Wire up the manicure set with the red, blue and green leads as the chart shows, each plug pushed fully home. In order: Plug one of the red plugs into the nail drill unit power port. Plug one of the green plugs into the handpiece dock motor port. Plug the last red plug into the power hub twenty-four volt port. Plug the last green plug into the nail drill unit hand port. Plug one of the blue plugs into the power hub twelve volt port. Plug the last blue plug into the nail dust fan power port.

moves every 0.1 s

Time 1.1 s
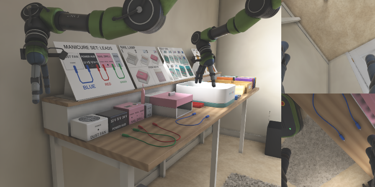C510 R584538535500600500473500596126t500425646i512574647m488574647e625454486 L425531411500600500527500404126t500575645i512426647m488426647e505474407

R500502503 L502500501
hold
hold
R500503502
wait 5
R500503505 L502501503t500499500i500501500m500501500
R501503514503502503500 L504503513499505501500t500491500i500509500m500509500
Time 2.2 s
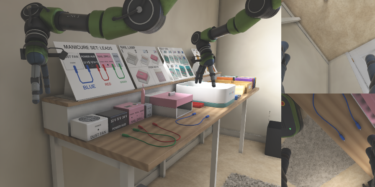C510 R584538535500600500473500596126t500425646i512574647m488574647e625454486 L425531411500600500527500404126t500575645i512426647m488426647e505474407

R503502526506504505500 L508505524499509503500t500488500i500512500m500512500
R507503537509507506500 L513507535500514503500t500489500i500511500m500511500
R512504545511508507500 L517509542500516503500t500489500i500511500m500511500
R520505550512510506500 L521510548500519503500t500489500i500511500m500511500
R527505551512511506500 L525512551500521503500t500489500i500511500m500511500
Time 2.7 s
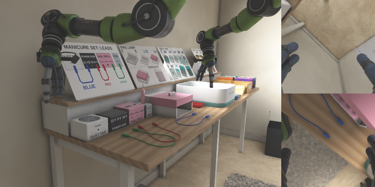C510 R588538550492599514483485597126t500425646i512574647m488574647e629451491 L430534426496600500507500400097t500558646i512444647m488444647e512478412

R534505548510511504500 L529512552501522502500t500489500i500511500m500511500
R540505544508511503500 L533513551501523502500t500489497i500511496m500511496
R545505537505511502500 L536513549500523502500t500489493i500511492m500511492
R550506529502510501500 L539513547500523502500t500488487i500513486m500513486
R554506520498509499500 L542513545500523502500t500488486i500512487m500512487
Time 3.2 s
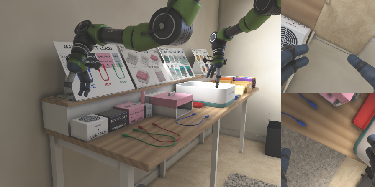C510 R606539567491596526501474597126t500425646i512574647m488574647e640450497 L444539448493600502472500404060t500540639i512463639m488463639e525483416

R556506512494508498500 L545513542500524501500t500489490i500511491m500511491
R554505503491508497500 L548513539500524501500t500489495i500510496m500510496
R550506496489507497500 L550514536499524501500t500490498i500506499m500506499
R542505491488505498500 L552514531499523501500t500495500i500505500m500505500
R533505489488503498500 L554514527498523501500t500495500i500505500m500505500
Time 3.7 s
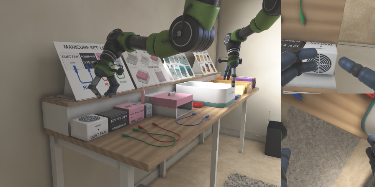C510 R630540565497599514511486598126t500425646i512574647m488574647e651449500 L465545465492600503439498421031t500524629i512476630m488476630e540488415

R519505493 L556514523498524500500i500505500m500505500
L557515519498524500500t500495498i500503499m500503499
L558516513497524500500t500498500i500502500m500502500
R500504505499500500500 L559516508497524500500t500494497i500504498m500504498
L556515503496523499500t500501501i500500501m500500501
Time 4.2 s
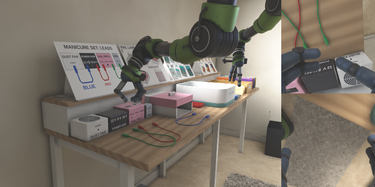C510 R634540562498600508512493599126t500425646i512574647m488574647e653449500 L491551472492600502415494448021t500519628i512481630m488481630e552492406

L552513498496521499500i500500501m500500501
L544511494496518499500t500503502
L537510493497515500500
L523507495498510500500
hold
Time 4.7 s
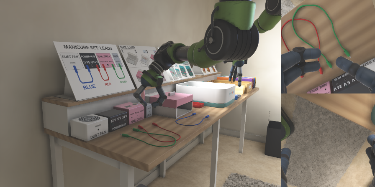C510 R635540562498600507512493599126t500425646i512574647m488574647e653449500 L509555469492600498404492473022t500520630i512481631m488481631e559493396

L503502501
hold
hold
hold
hold
L502502502
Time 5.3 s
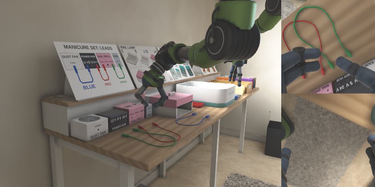C510 R634540562498600507512493599126t500425646i512574647m488574647e653449500 L510555469493600498404493474022t500520630i512481631m488481631e559493395

hold
hold
L501502502
hold
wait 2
B505497503
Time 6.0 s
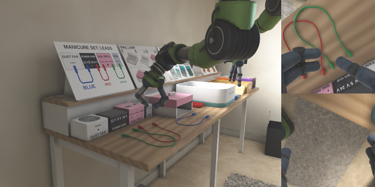C510 R634540562498600507512493599126t500425646i512574647m488574647e653449500 L510556469493600498404493474022t500520630i512481631m488481631e559493395

B514492509
B525487515
B534483520
R500508513 B541479524
R499507510 B547476527
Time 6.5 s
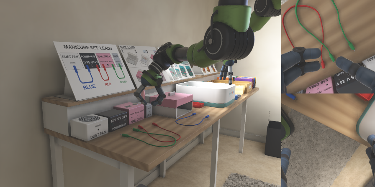C510 R626540581497600507505493600126t500425646i512574647m488574647e649448519 L508556480493600498406493467022t500520630i512481631m488481631e561493408

R499505506500500500500 B551474530
R490482538510499503500 B552474531
R499504504500500500500 B550474531
R499506503499500499500 B548476529
R507520483494501498500 B545477528
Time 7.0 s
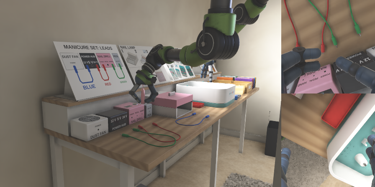C510 R605540613497600508494492599126t500425646i512574647m488574647e640452549 L501557498494600497410493457022t500520630i512481631m488481631e565494430

R509505498498500500500 B537481522
R512502494 B527485516
R509497493499500500500 B518490511
R503497493 B508495505
R499498494
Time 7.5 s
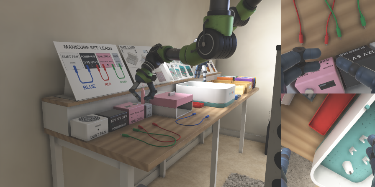C510 R601541624497600505490495599126t500425646i512574647m488574647e635452565 L502556504493600496412492453022t500520630i512481631m488481631e567494441

hold
R501500498499500500500
hold
hold
hold
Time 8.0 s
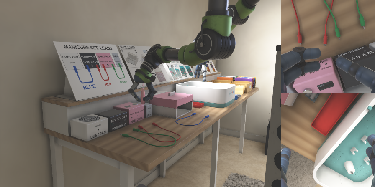C510 R601540623497600504490496599126t500425646i512574647m488574647e635450566 L501556504493600496412493453022t500520630i512481631m488481631e566494441

hold
hold
hold
hold
hold
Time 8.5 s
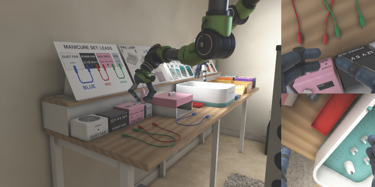C510 R601540622497600504490495599126t500425646i512574647m488574647e635450566 L501556504494600497412493453022t500520630i512481631m488481631e567494441

L502507500
L501515500
L501523500500501500500
L501527500
L501530500500502500500
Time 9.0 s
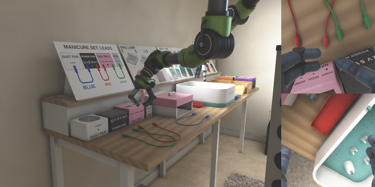C510 R601540623497600504490495599126t500425646i512574647m488574647e635450566 L501564504494600496412493454022t500520630i512481631m488481631e566494442

L501532500
L501534500
L501535500501501500500
L501533500
L501530500
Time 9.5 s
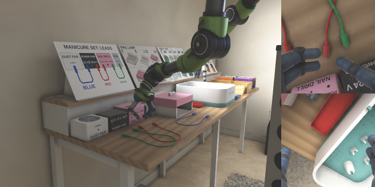C510 R601540623497600504490495599126t500425646i512574647m488574647e635450566 L500579504494600497411493455022t500520630i512481631m488481631e564493445

L501527500
L501524500
L501520500
L502516500
L502513500
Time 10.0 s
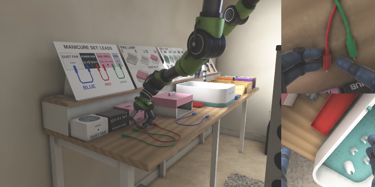C510 R601540623497600504490495599126t500425646i512574647m488574647e635450566 L500589504494600497411493455022t500520630i512481631m488481631e562493449

L502509500
L502506500
hold
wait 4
L502500499
L502499498
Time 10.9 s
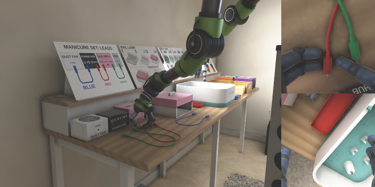C510 R601540623497600504490495599126t500425646i512574647m488574647e635450566 L500591504494600497411493455022t500520630i512481631m488481631e561493451

hold
hold
L502500500
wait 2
L501501500
L501503500
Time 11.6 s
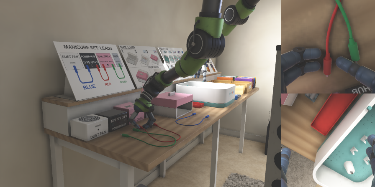C510 R601540623497600504490495599126t500425646i512574647m488574647e635450566 L500591504494600497411493455022t500520630i512481631m488481631e561493450

hold
L502502500
Li500499500
Lm500499500
hold
Li500499501
L501500501m500499501
hold
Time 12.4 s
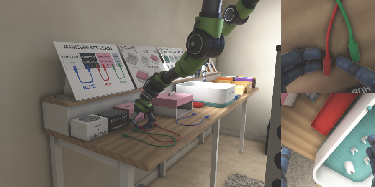C510 R601540622497600504490495599126t500425646i512574647m488574647e635450566 L500591504494600497411493455022t500520630i512481630m488481630e561493450

Li500499501
L501501501i500499501m500499501
hold
hold
L502502500
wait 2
Lt500496500i500503501m500504501
Lt500495500i500505500m500505500
Lt500495500
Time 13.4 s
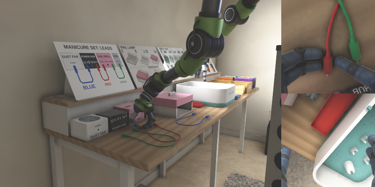C510 R601540622497600504490495599126t500425646i512574647m488574647e635450566 L500591504494600497411493455017t500518630i512483630m488483631e561493451

Lt500495500i500505500m500505500
Lt500495500i500504500m500505500
Lt500495500i500504500m500505500
Lt500501500i500505500m500499500
Lt500498498i500502499m500502499
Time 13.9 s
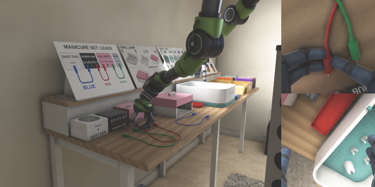C510 R601540622497600504490495599126t500425646i512574647m488574647e635450566 L500591504494600497411493455008t500513630i512489631m488488631e561493451

Lt500493495i500505497m500506497
Lt500488493i500507496m500509496
Lt500487493i500508496m500510496
L501500500
hold
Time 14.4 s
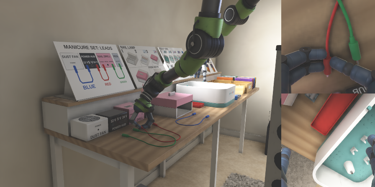C510 R601540623497600504490495599126t500425646i512574647m488574647e635450566 L500591504494600497411493455005t500511628i512489630m488488630e561493451

L501499500t500490494
L502498500m500510495
L502494500499499500500
L502490500499497500500
L501484502500491500500
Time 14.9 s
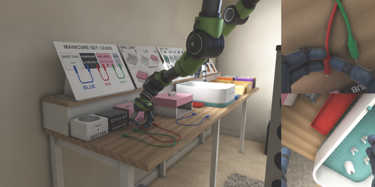C510 R601540623497600504490495599126t500425646i512574647m488574647e635450566 L500589504494600497411493454005t500510628i512489630m488488631e561493450

L501481506500486500500
L500484512500482500500
L499489518499480500500
L497494522499480500500
L496497524499482500500
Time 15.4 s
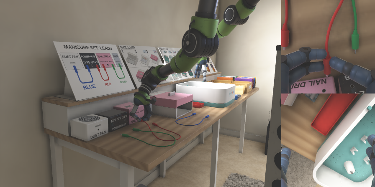C510 R601540622497600504490495599126t500425646i512574647m488574647e635450566 L499583510495600495426493433005t500510628i512489630m488488631e557491458

L494500520500489500500
L494500514
L496500506
hold
L501500500
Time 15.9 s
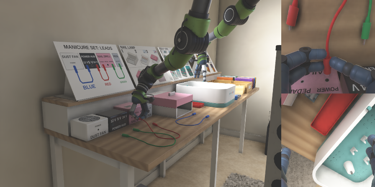C510 R601540623497600504490495599126t500425646i512574647m488574647e635451566 L497583516495600495433493426005t500510628i512489630m488488631e553488466

L501500500500500500500
hold
L501500501
L499501502500499499500
L498501504500498499500
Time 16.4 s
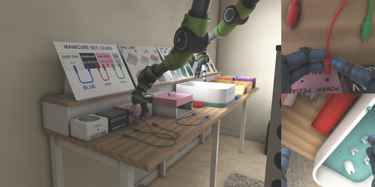C510 R601540623497600504490495599126t500425646i512574647m488574647e635451566 L496583516496600494433493426005t500510628i512489630m488488631e552488467

L497501504
L498501503
L498500503
L497499503
L497499503
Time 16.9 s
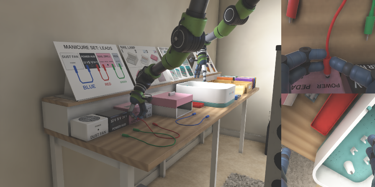C510 R601540623497600504490495599126t500425646i512574647m488574647e635451566 L495584518497600494435494425005t500510628i512489630m488488631e550487470

L497498502
L497498503
L496498504
L495498505
L494497505
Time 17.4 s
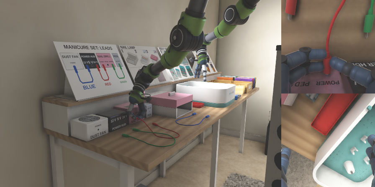C510 R601540622497600504490495599126t500425646i512574647m488574647e635450566 L493583518497600494434494425005t500510628i512489630m488488631e549486472

L494497506
L493497507
R500502501 L493497507
L492497507
L494498506
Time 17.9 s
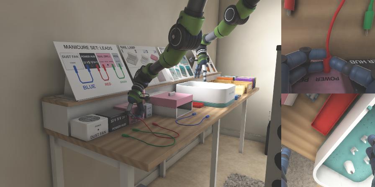C510 R601540622497600504490495599126t500425646i512574647m488574647e635450566 L492583519497600494434493425005t500510628i512489630m488488631e547485473

L494498506
L494499506
L495499506
L498500504
L500500502
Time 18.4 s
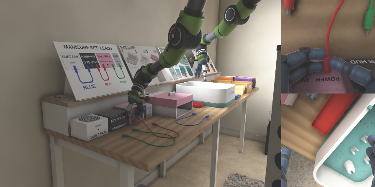C510 R601540622497600504490495599126t500425646i512574647m488574647e635450566 L492583519497600494434493425004t500510627i512489631m488488631e547484474

L502500500
L503500499
hold
hold
hold
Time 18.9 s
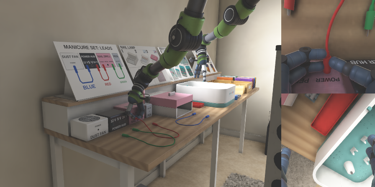C510 R601540623497600504490495599126t500425646i512574647m488574647e635451566 L492583519497600495435494425004t500510627i512489631m488488631e548485472

Lt500492495i500507495m500509495
Lt500499499i500501498m500503497
Lt500508501i500494499m500496499
Lt500510502i500492500m500493499
Lt500510502i500492501m500493500
Li500495501
